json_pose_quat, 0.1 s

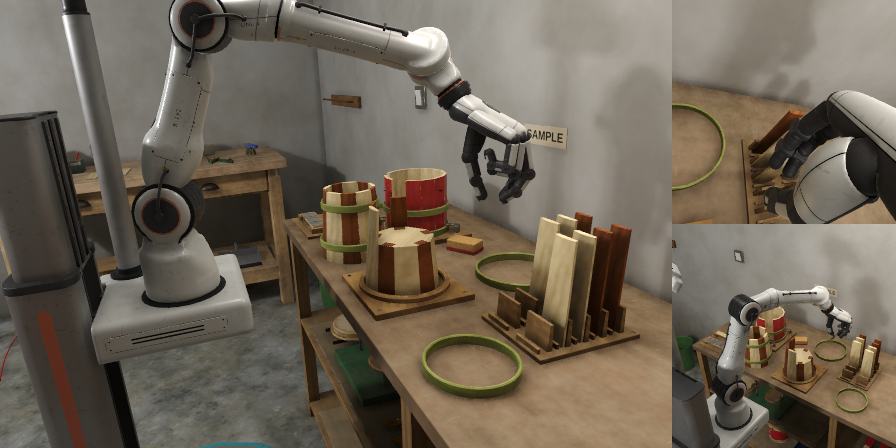R 678 -183 244, -4 1 -100, 83 -56 -4, 21, tips 21 45 176, 33 87 178, 9 88 178, -14 57 94, -30 55 84. Base. Camera 126 -1004 494, 25 92 -30, 96 -29 -8
{"arm": {"position": [0.678, -0.183, 0.244], "rotation": [0.015, -0.882, -0.470, 0.015], "gripper": 0.021, "thumb": [0.021, 0.045, 0.176], "index": [0.033, 0.087, 0.178], "middle": [0.009, 0.088, 0.178], "ring": [-0.014, 0.057, 0.094], "little": [-0.030, 0.055, 0.084]}, "base": [0.000, 0.000, 0.000]}

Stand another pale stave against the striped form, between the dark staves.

{"arm": {"position": [0.687, -0.199, 0.243], "rotation": [0.011, -0.861, -0.508, 0.008], "gripper": 0.022, "index": [0.033, 0.088, 0.178], "ring": [-0.014, 0.057, 0.093], "little": [-0.031, 0.056, 0.083]}}
